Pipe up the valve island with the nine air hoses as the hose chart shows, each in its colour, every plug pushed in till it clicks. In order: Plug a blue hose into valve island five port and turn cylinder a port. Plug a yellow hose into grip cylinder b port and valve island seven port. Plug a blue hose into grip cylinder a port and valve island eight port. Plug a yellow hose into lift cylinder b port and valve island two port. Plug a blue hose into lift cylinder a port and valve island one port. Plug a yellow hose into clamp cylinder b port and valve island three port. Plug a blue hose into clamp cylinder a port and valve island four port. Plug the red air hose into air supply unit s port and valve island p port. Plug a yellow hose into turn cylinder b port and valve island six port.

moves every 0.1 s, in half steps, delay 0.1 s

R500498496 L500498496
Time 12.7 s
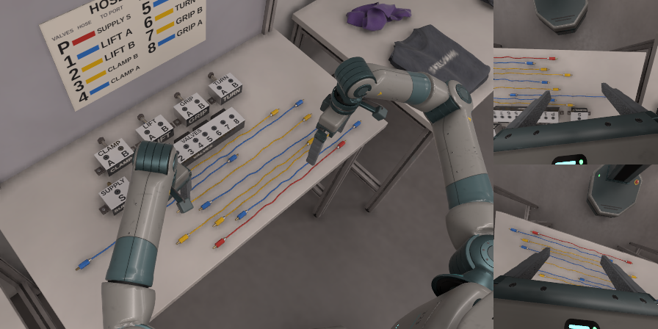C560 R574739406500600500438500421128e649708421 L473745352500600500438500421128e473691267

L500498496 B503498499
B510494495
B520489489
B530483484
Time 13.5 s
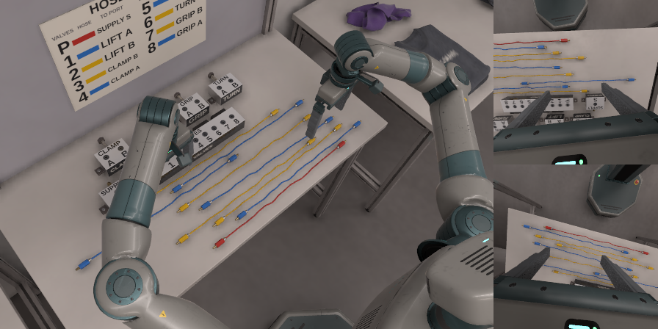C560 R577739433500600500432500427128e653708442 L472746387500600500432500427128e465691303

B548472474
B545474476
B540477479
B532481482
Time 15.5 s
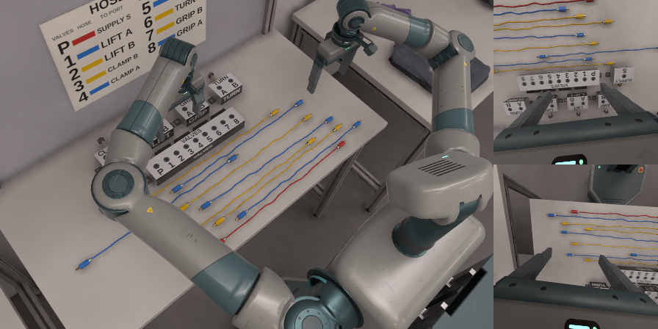C560 R582745468501600505419503441118e662706465 L475750422494600500433496426118e457692341

R487536530526544499500e488478504 L497528460502454524500e496502494
R487536528526546501487e482482504 L499528464502454524487
R487534526526546501500 L499528466502454524500
R487534526526546499486e466492507 L499530466502454524485
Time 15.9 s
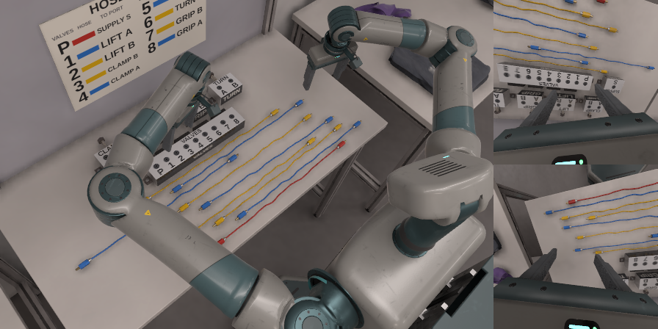C560 R580751473504598517408511463094e660702465 L474755416482598498453489412095e455692338

R488536524526546499500e462492507 L499532466501454526500e512484514
R488536522526546499485e458484507 L499532466501454526486e516478518
R490536522526546499500e454488507 L497530468501454526500
R490536522526546499486e450488507 L497532468502454524486e519488526
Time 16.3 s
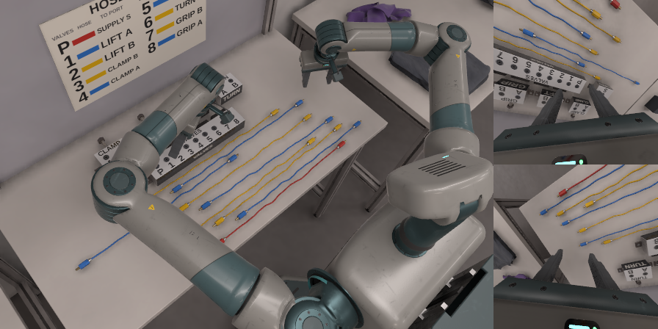C560 R578757477511595529402515490065e655700466 L474760412469595492479485403066e457691340

R490536522526546499500e446482507 L499532470502454524500e523488530
R490536522526546499488e442480507 L499534472502454524488e529474535
R492540520526546499500e438478505 L499536472501454526500e531484539
R492540518526546499491e434484505 L499536472501454526490e535488541
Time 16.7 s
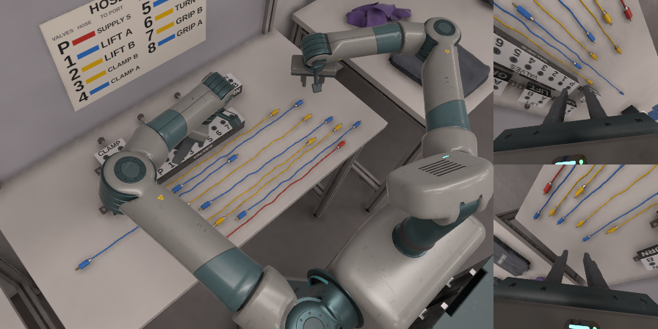C560 R576763481521590537403516517039e648697467 L474766407460590484506485401040e460688344

R492540516528544499500e428480503 L499536474501454526500e533502541
R492540516528544499495e424486500 L498536476501454526495e537504545
R492540516526546499500e420484498 L498536478501454526500e537512545
R494540514526546499500e422496498 L498538478501454526500
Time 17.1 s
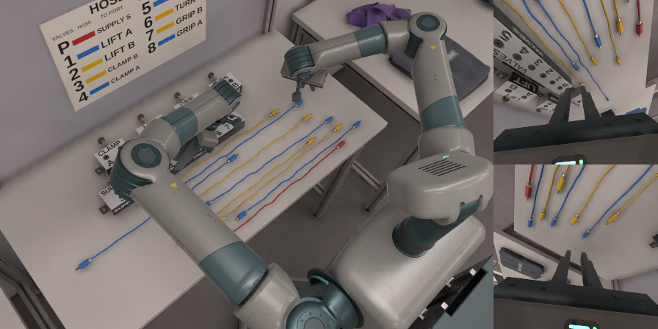C560 R575771484533583544412512545025e634694468 L473772404452583472535489407025e467687352

R494542514526546501500e420508496 L498542480502454524500
R494546512526544499500e424524496 L498544480502454524500
R494554512524540498500e432540497 L498550480504458522500
R494558512520534498500 L498554480502466520500
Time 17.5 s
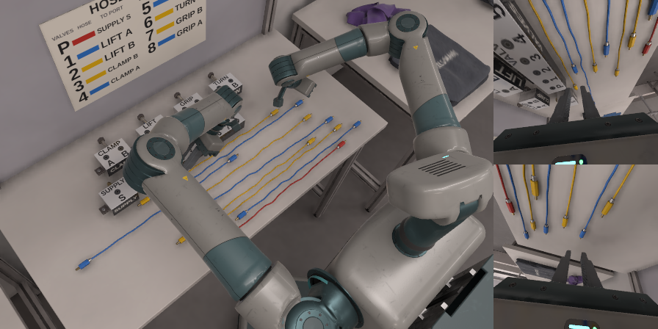C560 R574777487544578545424505565025e625695467 L473778401450578461556495417025e470691357

R496556510514524500500 L500554482502476514500
R496548506 L500546486
R496532504 L500530490
R498518500
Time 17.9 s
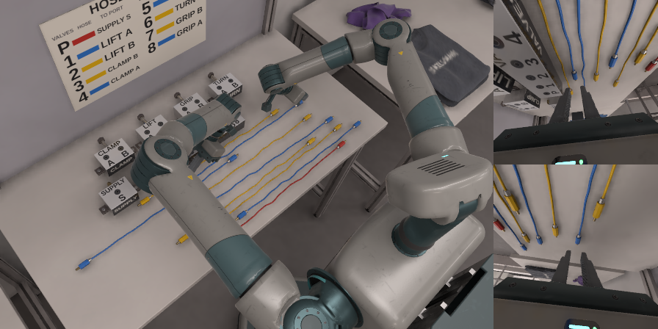C560 R573786489550574544433501574025e618701467 L473786399450574455567500425025e473698360

hold
hold
L500500498
hold
hold
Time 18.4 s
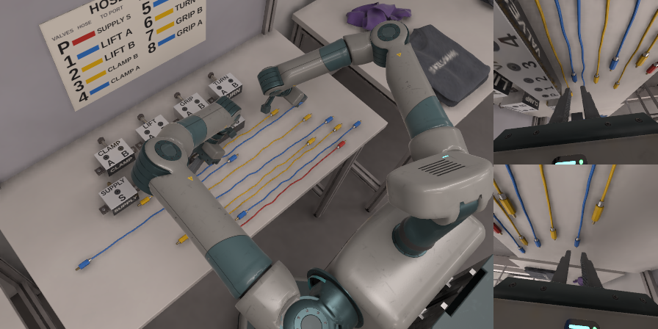C560 R573788489550574545433500574025e617703467 L473788399450574455567500425025e473699360

hold
hold
hold
R500496496 L500498496
R502494494 L500496494
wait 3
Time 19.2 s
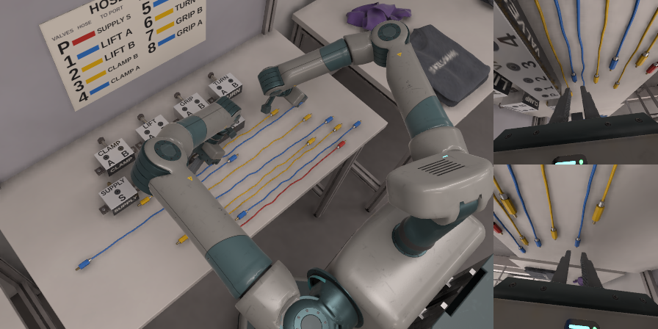C560 R573788489550574545433500574025e617703467 L473788398450574455567500425025e473699360

hold
R500510498 L500510496
R500522500 L500524496
R500538500 L500538494
R500546500502500500500 L498546496
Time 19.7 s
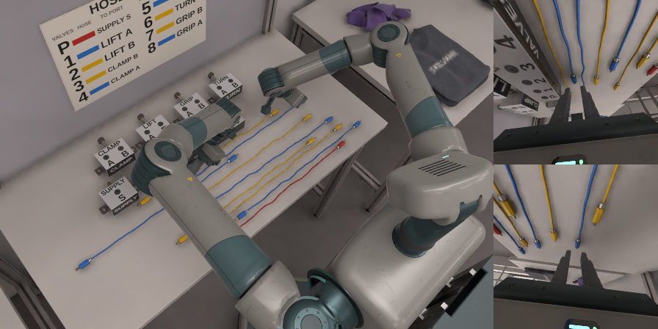C560 R573790489550574545433500574025e617703467 L473790398450574455567500425025e473700360

R500544500 L498544494
R500536498 L500536496
R500522498 L500522496
hold
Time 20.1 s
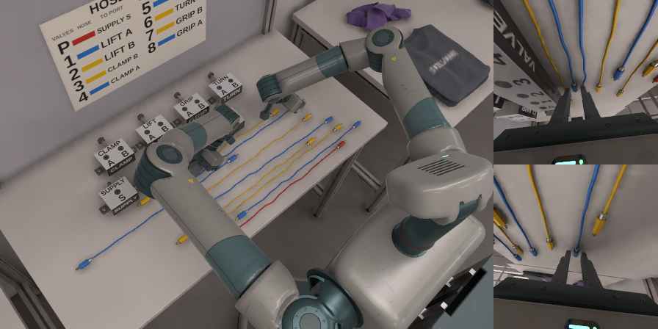C560 R573797489550574545433500574025e616708467 L473796398450574455567500425025e473705361

hold
R500500498500500500475 L500502496500500500475
hold
hold
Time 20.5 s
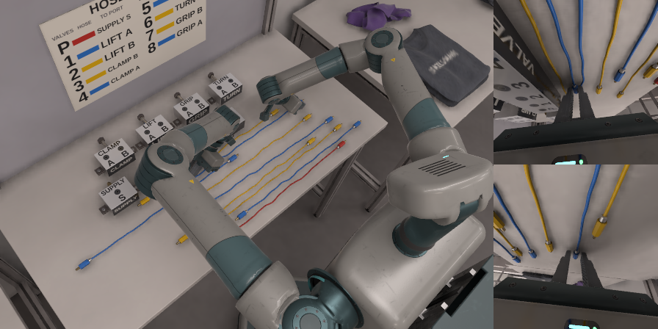C560 R573798489550574545433500574013e615709466 L473797398450574455567500425013e473706361

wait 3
R496482494 L504488500
R492462490 L506470504502500498500
R486428486496502504500 L512442508504500494500
R484402482490504510500 L512418508508498488500
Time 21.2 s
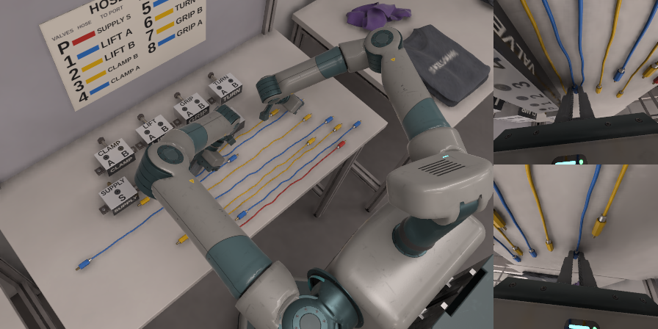C560 R573796489550574545433500574013e615708466 L473796398450574455567500425013e474705361

R484384484482506518500e534426503 L512404506512496476500
R488380486472508521500e548410501 L508400502517494466500
R490384488465512525500e554416499 L506404500517492458500
R488392490461512527500e554432497 L504410500517492454500
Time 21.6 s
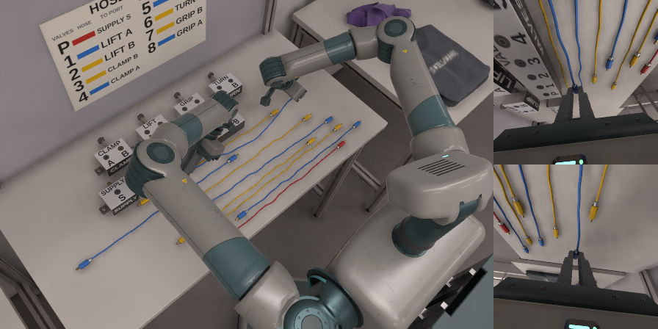C560 R571778487544582536435502576013e623694467 L475781400461583460568497426013e466693353

R486402490461514527500e550454497 L504418502517490452500
R480408494459516527500 L504420504517488450500
R472412495461518525500 L506422506517486450500
R464414499461518525500 L506422510517486452500
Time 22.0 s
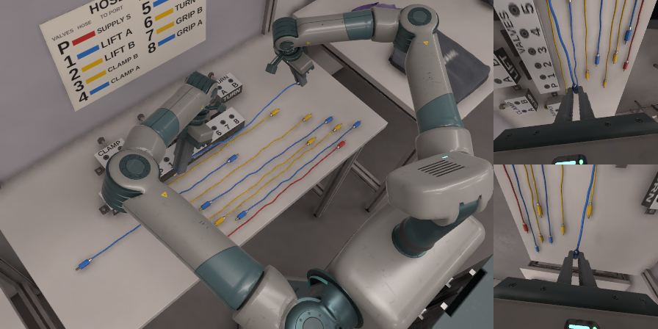C560 R569765486534592517440508579013e629688467 L476770400482592466569487429013e460690344

R454422503463518527500 L506424512519484454500
R446428509463520529500 L508424516521484454500
R436440515465522531500 L508428524523482456500
R428450519469524533500 L509430532525480458500
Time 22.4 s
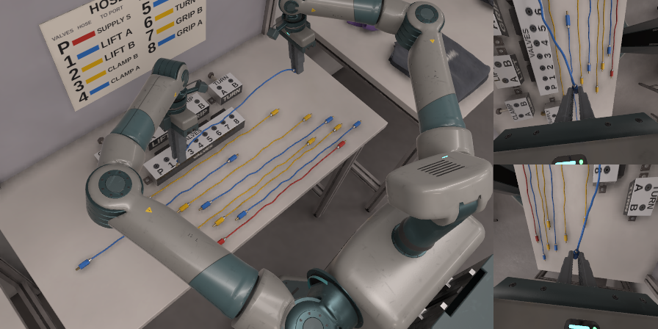C560 R561751487519598491447518583013e629686466 L477756403512596476570475433013e453688334

R420462522473524535500 L511438542529480463500e483506472
R412472522477524540500 L515446554533480465500
R404482518481522542500 L523458566537480471500
R400490514485522546500 L528470577541480475500
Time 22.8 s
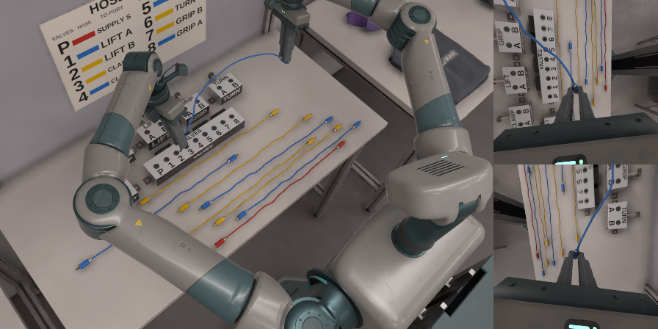C560 R548745490498597474454522586013e624688466 L478747410533594493571470436013e450690329

R394496508489522548500 L534486585544480479500
R390500502491520548500 L538496589546482481500
R390504498493518550500 L538510589548484485500
R392510496497518550500 L538520585550486489500
